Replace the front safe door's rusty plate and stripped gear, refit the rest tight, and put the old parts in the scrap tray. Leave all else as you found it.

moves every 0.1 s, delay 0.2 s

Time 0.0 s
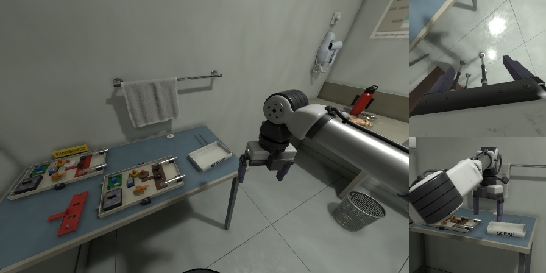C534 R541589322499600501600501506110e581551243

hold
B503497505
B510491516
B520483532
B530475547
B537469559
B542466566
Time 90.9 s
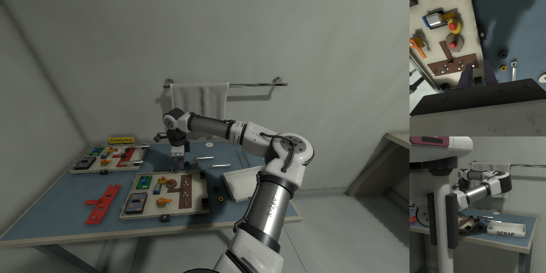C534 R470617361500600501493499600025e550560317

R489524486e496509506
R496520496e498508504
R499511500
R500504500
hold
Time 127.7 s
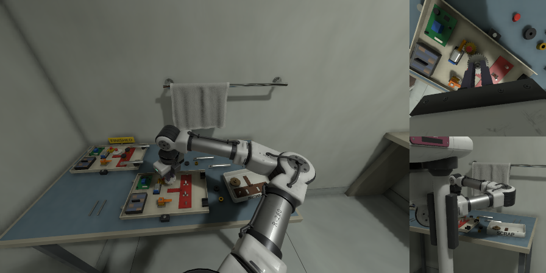C534 R461621350484598513562500579014e557575316

hold
hold
R500502500
R500504500
R500506500
R500507500
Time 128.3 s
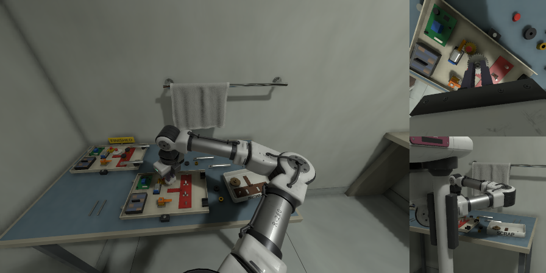C534 R461622350484598513562500579014e557575316

R500510500
R500513500
R500514500
R500513500
R500508500
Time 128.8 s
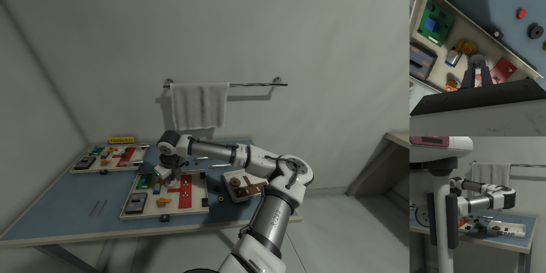C534 R461627350484598513562499579014e557578316

R500503500
R500503500500499500500
hold
hold
R500502500500500500514
R500501500
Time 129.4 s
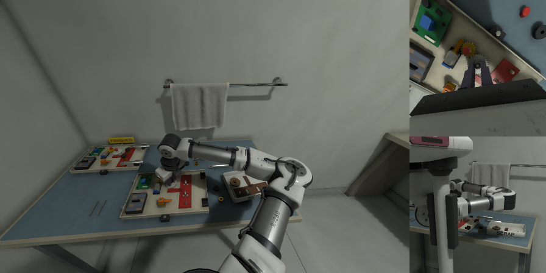C534 R461629350484598513561500579014e557580316

hold
R500500501
Re499495500
hold
hold
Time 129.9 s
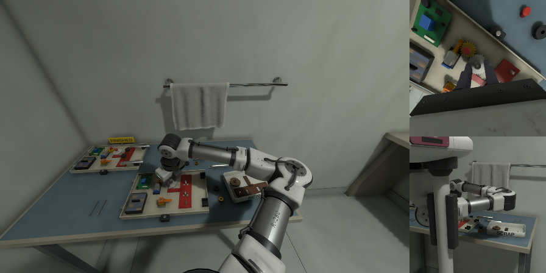C534 R461630350484598513561500579028e557580316

hold
R500489500
R500479501
R500474508499499499500
R501477518498497497497
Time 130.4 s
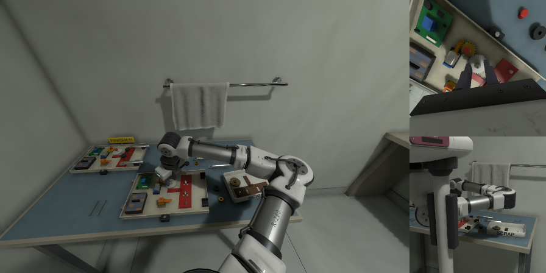C534 R461627350484598513561500579028e557578316

R501485532496495495500
R501494543495493494500e474491518
R501499550495492493500e469491520
R502502550496492493500
R502511544497493493500
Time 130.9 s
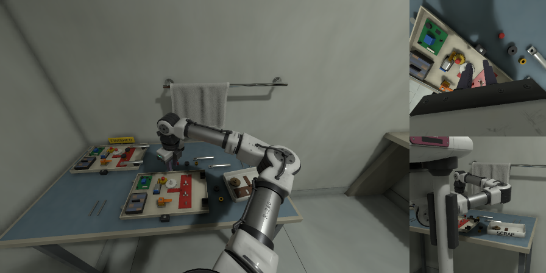C534 R462619365490599506555501584025e550573321

R502520537497494494500
R501525523
R500524510e493509505
R500515503501500499500
hold
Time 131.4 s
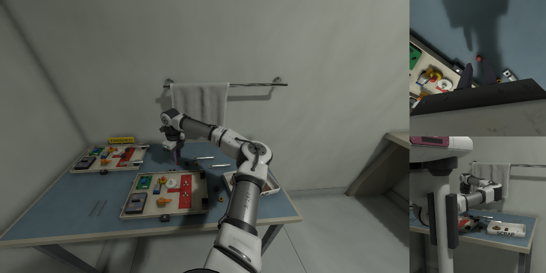C534 R462627383499600499546501589025e536575329

hold
hold
hold
R500501500
hold
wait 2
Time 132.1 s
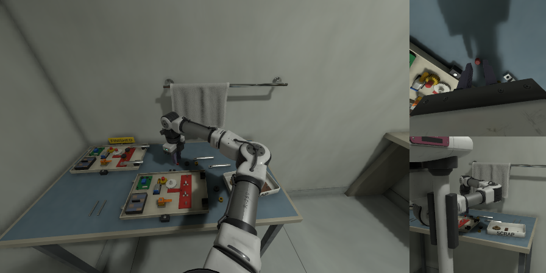C534 R462629383500600500546500589025e536576330

R500505500
R500510499
R501513499
R501512500
R500507500
hold
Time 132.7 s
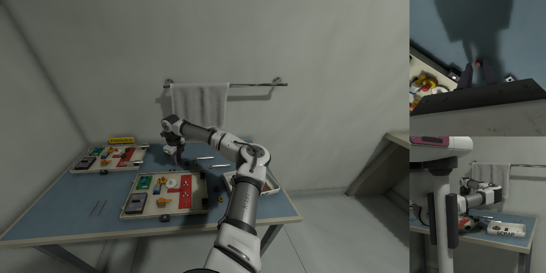C534 R462633383500600500546500589025e536578330

hold
R500500500500500500475
hold
hold
hold
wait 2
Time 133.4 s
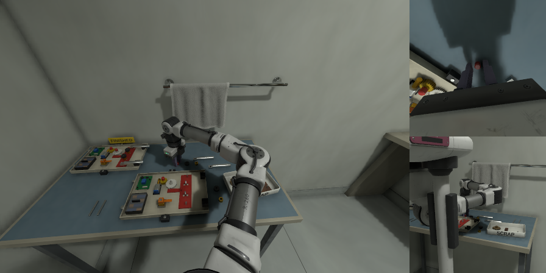C534 R462635383500600500546500589018e536579330

hold
hold
R500490500
R500479500
R500468498e500482498
R500465492500499500500e501480497
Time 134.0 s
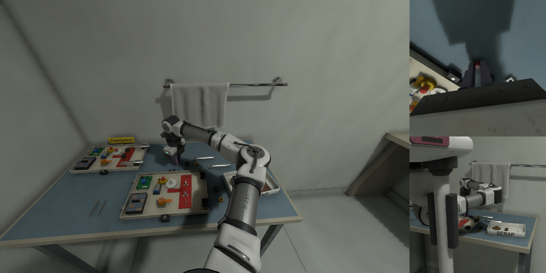C534 R462632383500600500546500589013e536579330

R499472478500495500500e509483493
R499483464500490500500
R499492455500488500500
R499498451499488500500
R499502450499488500500e517500490
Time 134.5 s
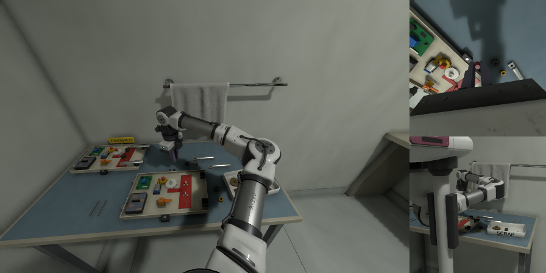C534 R462619372500600501538499593013e539571327

R499505454499489500500e514499491
R499510466499492500500
R499514481499496500500
R500511492
hold
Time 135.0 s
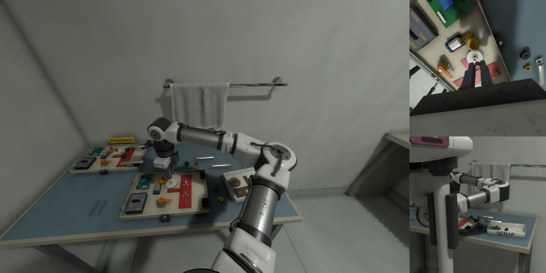C534 R461621351500600500520500598013e547571322

hold
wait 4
R499503501
R499506501
R499507500
R500507500
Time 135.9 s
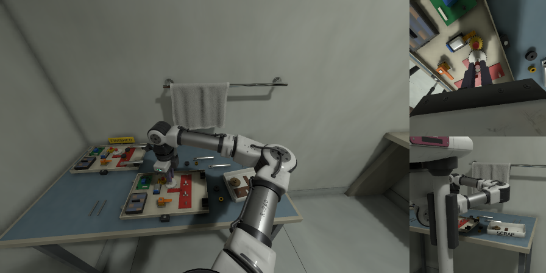C534 R461623349500600500520500598013e548573322

R500507500
R499507501
R499504500
hold
hold
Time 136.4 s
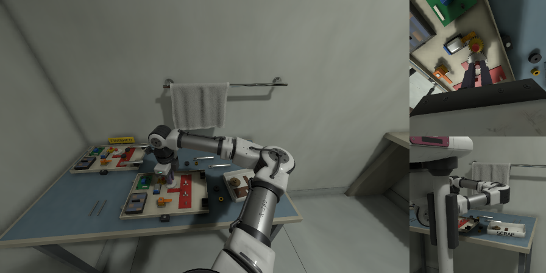C534 R461627350500600500520500598013e548575323

R500506501
R499509501
R499512501
R499514501
hold
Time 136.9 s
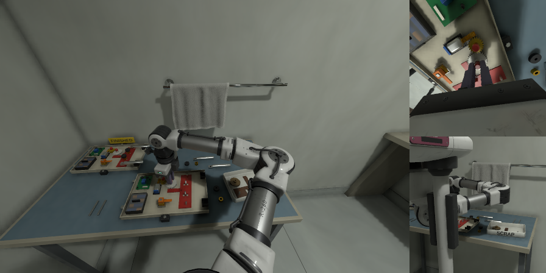C534 R461627350500600500520500598013e548575323

R499513501
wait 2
R499508501
R499503501
R499500501
R499498501
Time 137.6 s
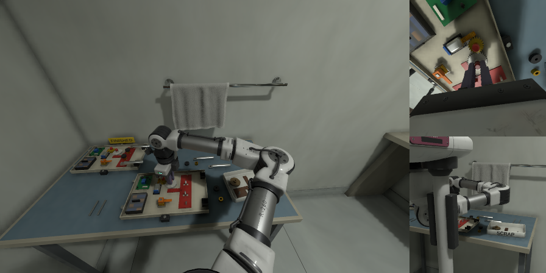C534 R461627350500600500520500598013e548575323

hold
R499497501
hold
hold
R499499501501500500512
R499500501
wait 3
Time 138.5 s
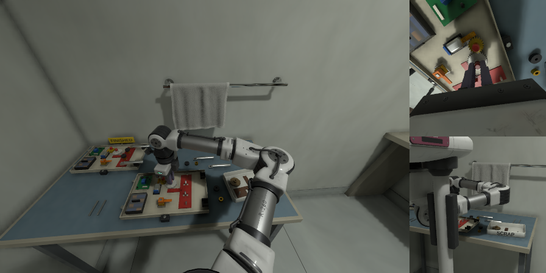C534 R461627350500600500520500598017e548575323

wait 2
R501489500e499491499
R503478503500499500500e500487498
R512474515500497500500e505488495
R522479528499495500503e507493494
R530487538499493500500e510499493
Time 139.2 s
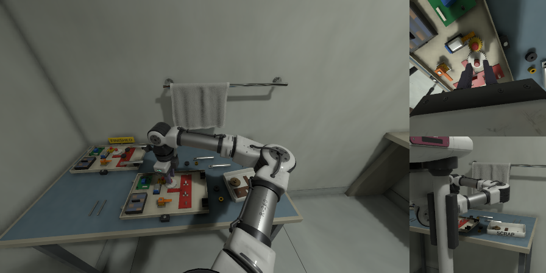C534 R462623350500600500519500598025e548573322

R534495542500492500500e509503494
R535499544501492500500e506503496
R535500544500492500500e504505498
R535501544500492500500e501504500
R534504542500492500500e498503502
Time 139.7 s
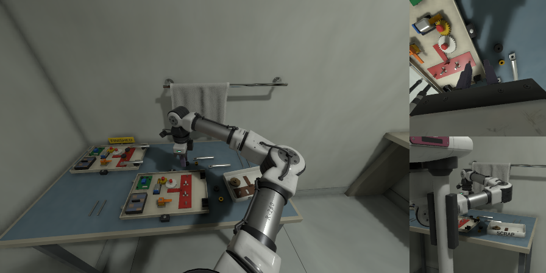C534 R475616367500600500509500600028e552572319

R531513539501492499500e497507503
R526521534501493500500e497512504
R516527522501496500500e499512502
R507526510e501512500
R502517503
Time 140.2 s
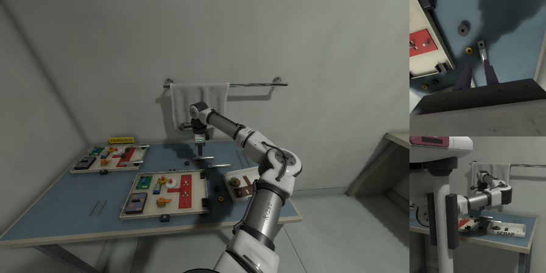C534 R494621390500600499493501600028e551575321

hold
hold
R499500500
hold
hold
hold
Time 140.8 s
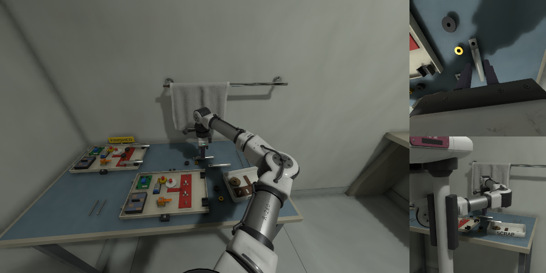C534 R496628393500600500492500600028e551578321

R499507500
R499513500
R499516500
R500514500
R500509500
hold
